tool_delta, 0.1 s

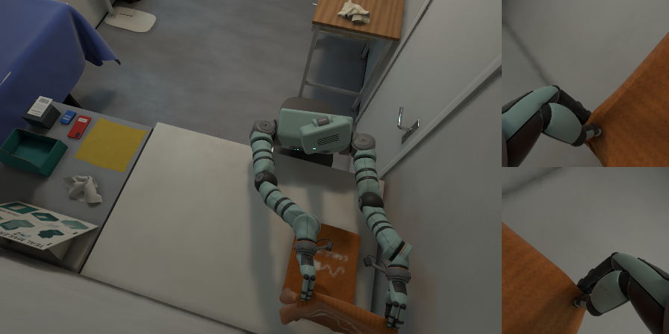R 162 896 13, -11 47 -88, -13 -88 -45, 1, tips 9 27 104, 18 39 105, 3 42 107. L 388 896 -55, -19 46 -86, 13 89 45, 1, tips 17 -27 105, 18 -42 106, 3 -39 106. Base. Camera 1315, 1 91 42, 100 -1 0

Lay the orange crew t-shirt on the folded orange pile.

R499499512498501500499t510541475i495473481m502482488 L499502512501499500499t502457474i495530480m502515490 B500500500
